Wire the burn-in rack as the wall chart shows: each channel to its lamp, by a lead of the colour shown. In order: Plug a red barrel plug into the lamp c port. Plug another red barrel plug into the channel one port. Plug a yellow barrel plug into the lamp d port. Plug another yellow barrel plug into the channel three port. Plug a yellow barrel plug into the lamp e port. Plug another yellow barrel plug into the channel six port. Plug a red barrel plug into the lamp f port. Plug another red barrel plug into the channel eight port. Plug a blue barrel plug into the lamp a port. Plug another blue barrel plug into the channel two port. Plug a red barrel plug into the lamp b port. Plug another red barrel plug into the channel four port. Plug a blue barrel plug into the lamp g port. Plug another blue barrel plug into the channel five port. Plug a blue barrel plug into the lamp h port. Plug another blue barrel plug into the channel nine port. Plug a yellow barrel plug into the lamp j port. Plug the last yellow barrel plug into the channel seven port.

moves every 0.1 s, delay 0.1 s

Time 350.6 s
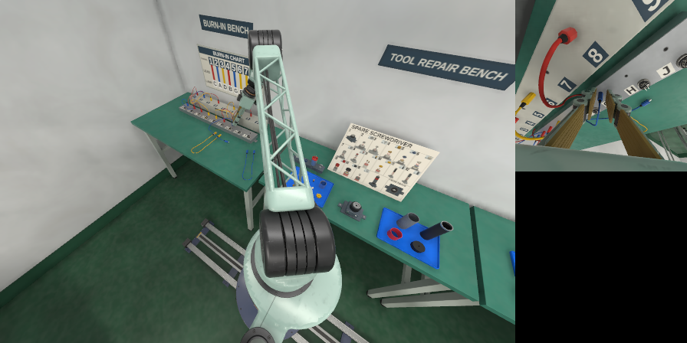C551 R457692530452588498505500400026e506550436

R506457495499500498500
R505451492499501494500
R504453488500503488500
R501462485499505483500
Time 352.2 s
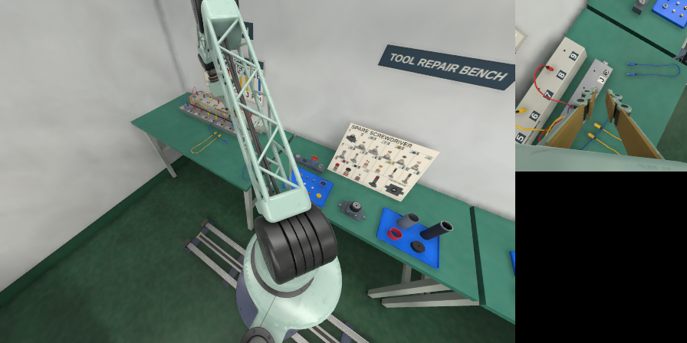C551 R459664500535593492478500402026e467521414

R501508480495505480500
R501507483495504483500
R501505489496503488500
R501503494498502492500
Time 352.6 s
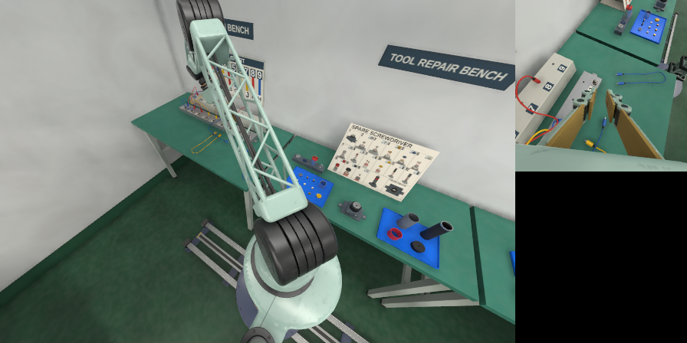C551 R460666493553583485472500404026e457533416

R500502496
hold
hold
hold
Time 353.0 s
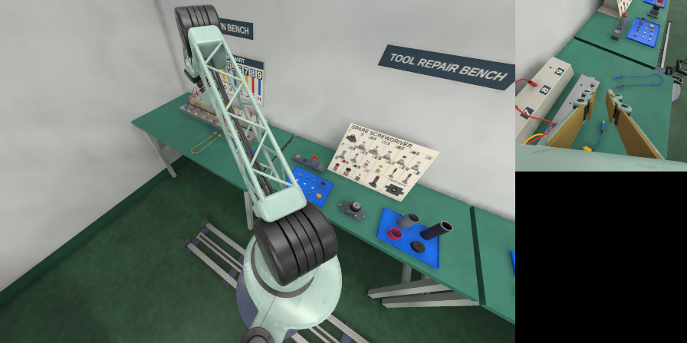C551 R460667493556581484471501404026e455535416

B504500500
B516500500
B530500500
B543500500
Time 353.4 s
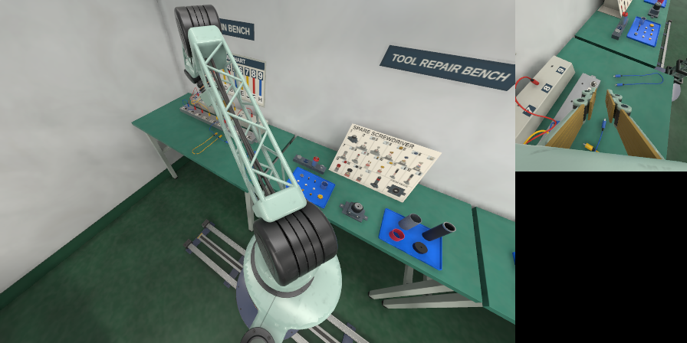C551 R460667493556581484471501404026e455534416

B549500500
B548500500
B540500500
B527500500
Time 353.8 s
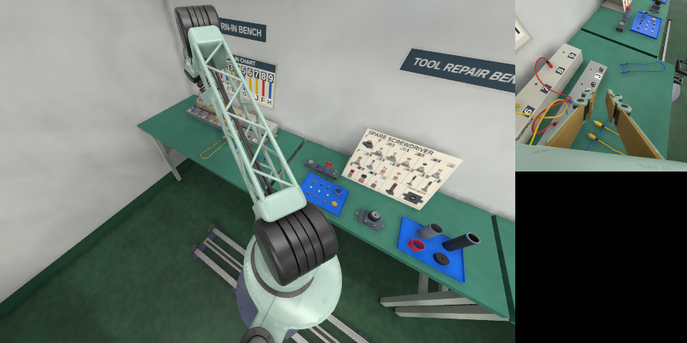C551 R460667492556581483471500404026e456535415

B512500500
hold
R501499500
hold
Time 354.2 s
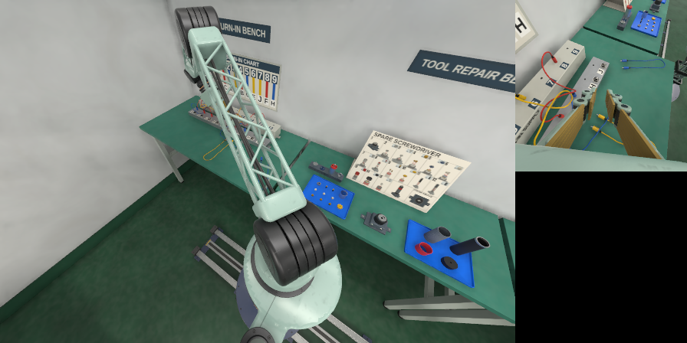C551 R460667493556581484471500404026e455535416

hold
hold
R500502497499501497500
R501504492498502493500
R500507488497503489500
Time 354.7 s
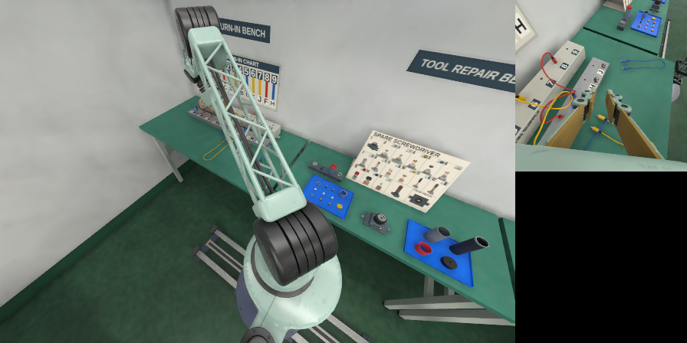C551 R460667492558579482470501405026e453538417

R501508485495504486500
R502511484494505485500
R503513482494505485500
R504517479494505484500
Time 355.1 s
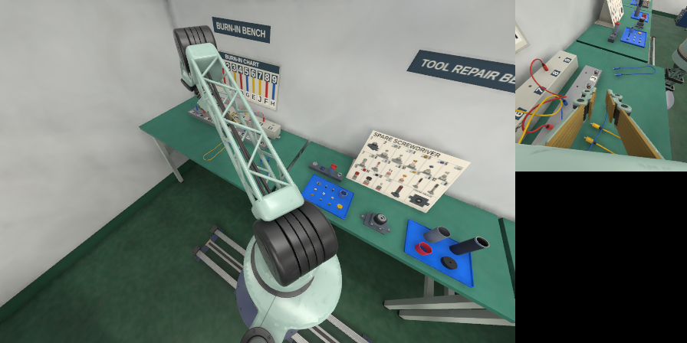C551 R460671485570566473464500407026e447553419

R504523478493505484500
R504533482494503487500
R503539487495502490500
R501536493
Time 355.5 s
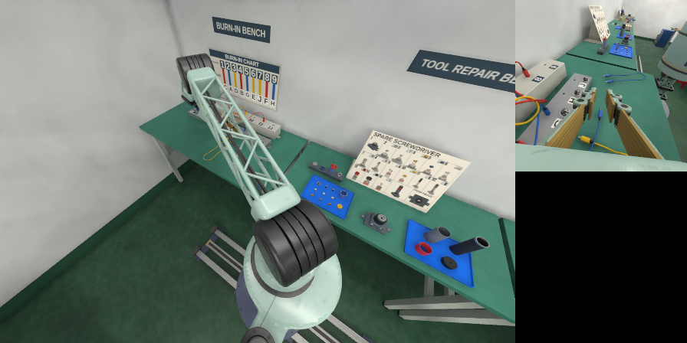C551 R462684477580549464459500409026e441576422

R500529498499501498500
R500517499
R500511500
R500505500
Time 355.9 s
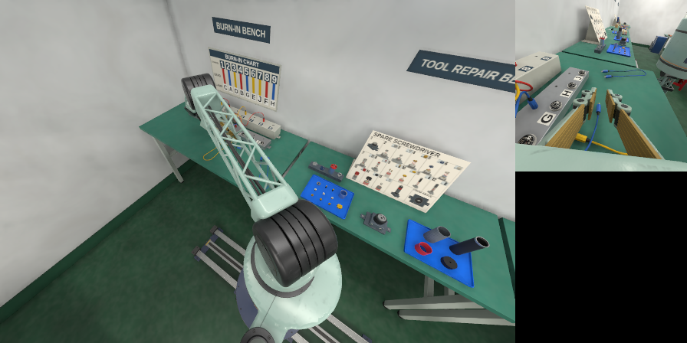C551 R462693476580547463458500409026e441586423

hold
hold
hold
R500508499500498501500
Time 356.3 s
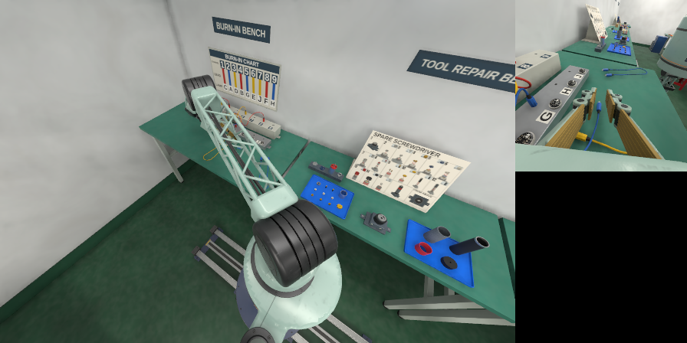C551 R462693476580547463458500409026e441586423

R500516499501497502500
R500519500501497502500
R500518500
R500515500
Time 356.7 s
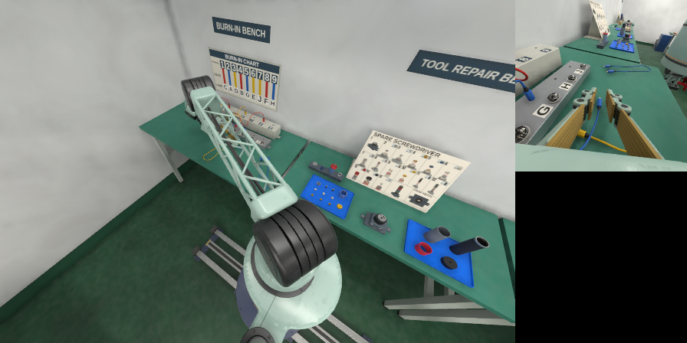C551 R462700476580549466461500408026e440588423

R500511500
R500506501501500501500
R500504500
hold
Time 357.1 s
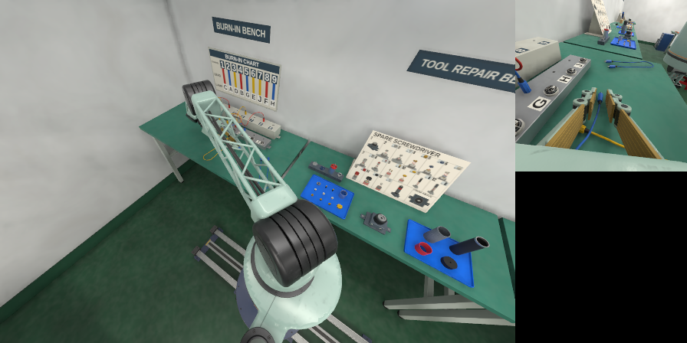C551 R462704476580549466461500408026e440591423

hold
R500500501
hold
R500500500500500500474
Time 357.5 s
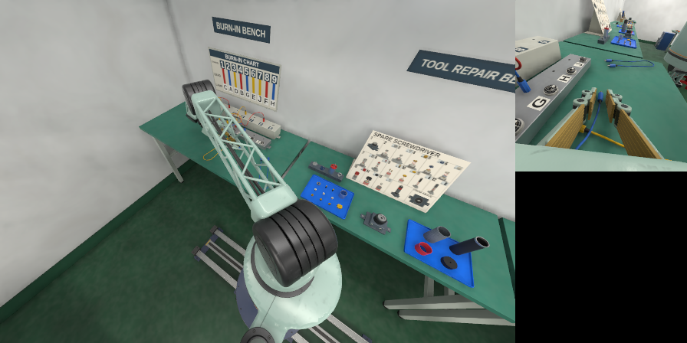C551 R462704476580549466461500408026e440591423

hold
R500500500
hold
hold
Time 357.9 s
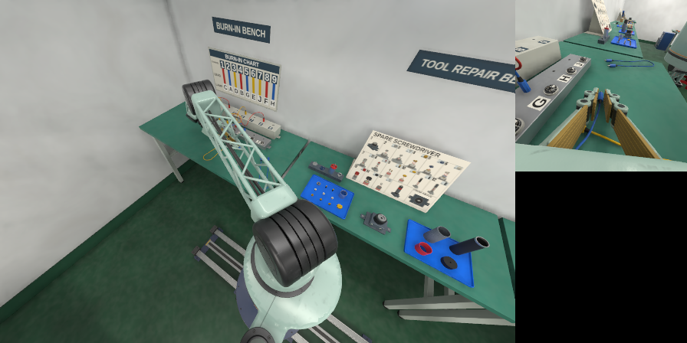C551 R462704476580549466461500408013e440590423

hold
R500498500
R500488501
R500476503500500501500
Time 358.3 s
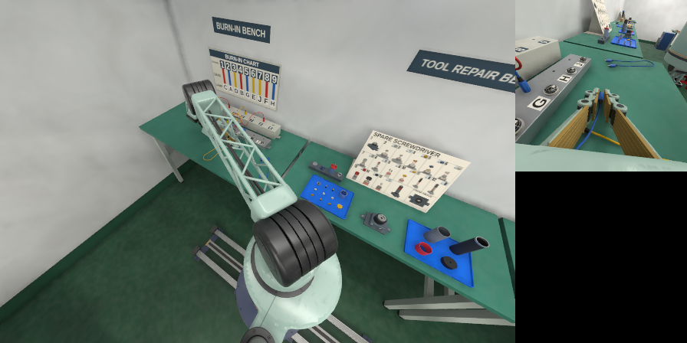C551 R462703476580549466461500408012e440589423

R499461509501500503500
R499452515502501505500
R498449522504503508500
R499453528505504511500
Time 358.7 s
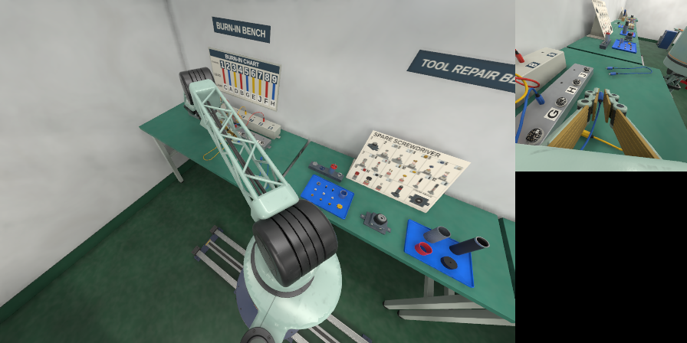C551 R462686481577554468461501408012e444571422

R500458532506504514500
R500463534507504517500
R500468535509504518500
R501471537510504518500
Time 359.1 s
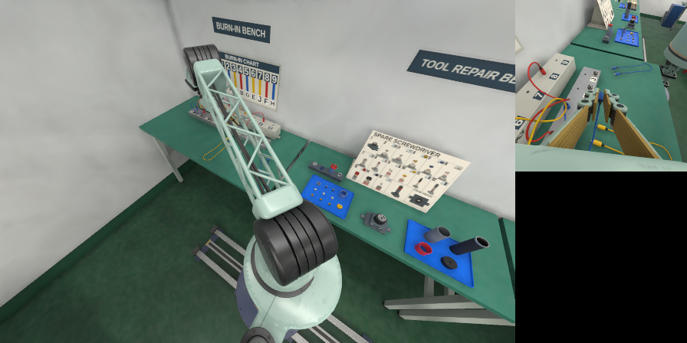C551 R461668495562572469455500410012e455555424

R500475538510504518500
R500477539510504518500
R501480540511504517500
R501482540511503518500
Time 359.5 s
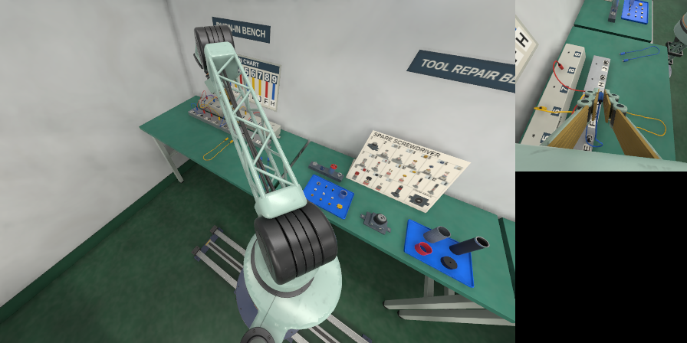C551 R462657511540589477450500414012e468545425

R500485540512503518500
R500487540512504518500
R500490540513504518500
R501492539513504518500
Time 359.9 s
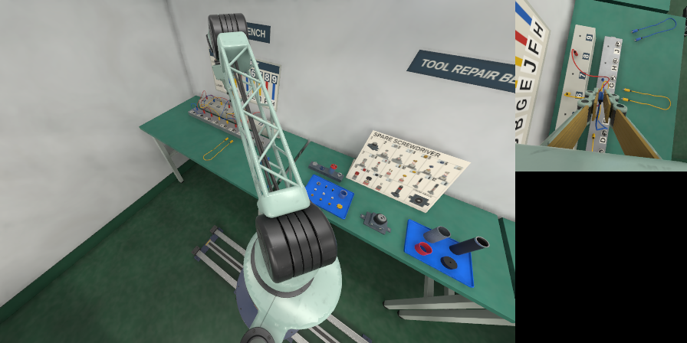C551 R462650530514599491444500417012e480539427

R500494537513504517500
R500496535514504517500
R501499533514504517500
R501499530514504517500
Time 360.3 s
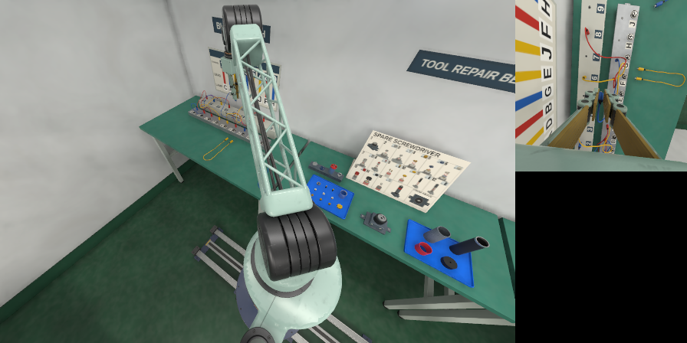C551 R462648544494600505440501420012e491533427

R501502530514504517500
R501505528514504517500
R501505524512504514500
R501506518510503510500
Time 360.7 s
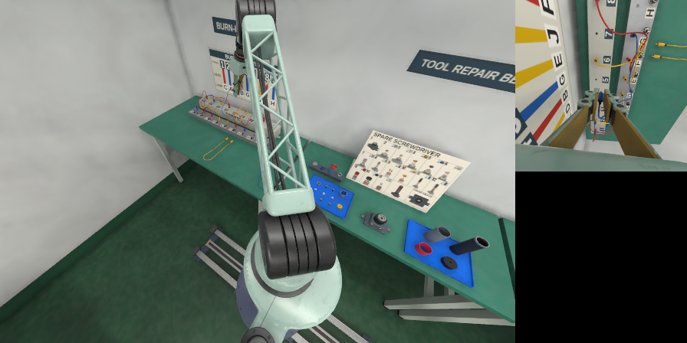C551 R462649556473593524435500424012e500529426

R500507512507502506500
R500508507504501504500
hold
hold
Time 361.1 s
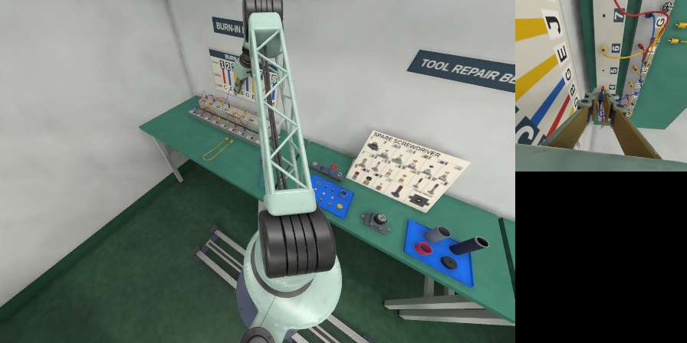C551 R462652561466588532434501425012e503529427

R500500500
hold
hold
hold
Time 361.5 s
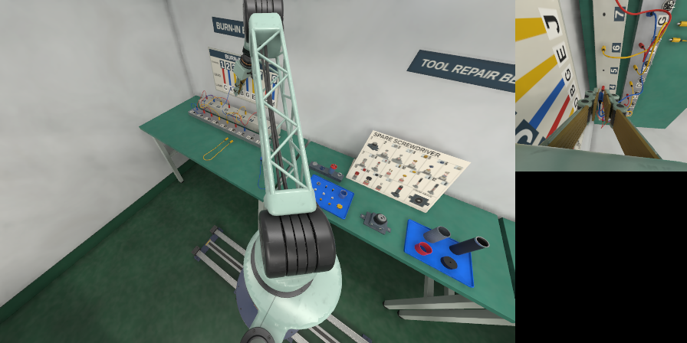C551 R462652561466588532433501425012e503529427

R500510500
R500523500
R499537500
R499543500
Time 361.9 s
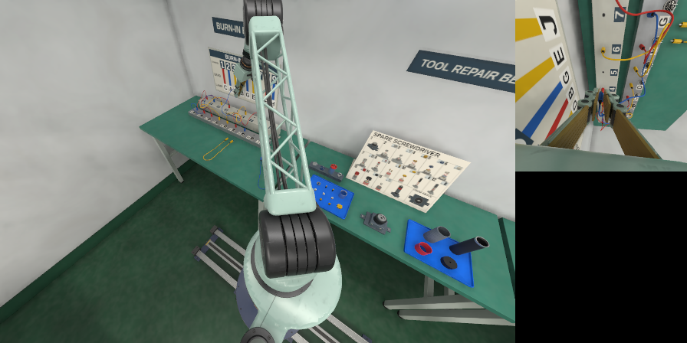C551 R462658561466589531434501425012e503534429

R500541500
R500533500
R500523499
R500517499
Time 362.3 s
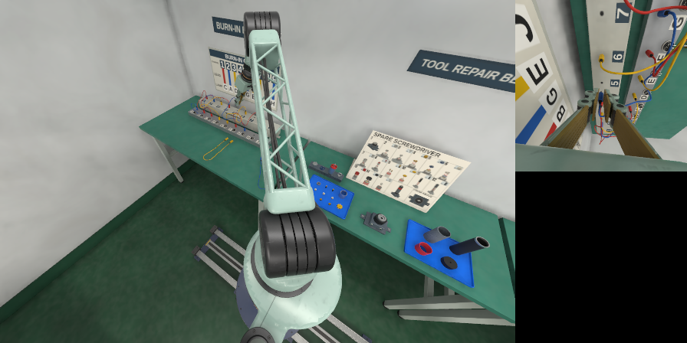C551 R462674561465588532434501425012e502542432

R500513499
R500507500
hold
R500500500
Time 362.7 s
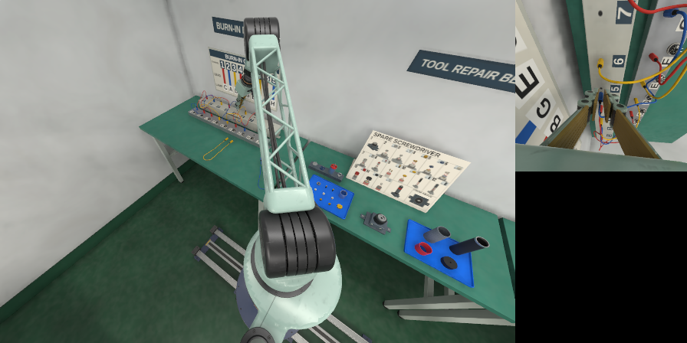C551 R462679561466588532433501425012e502544433

hold
hold
R501503500
R501505500501500501500
R501507500
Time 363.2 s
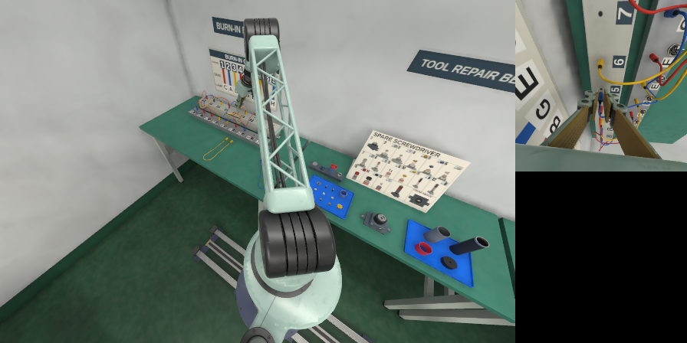C551 R462680561465588532434501425012e502544433

R501506500
R500506501
R500507500
R500509500
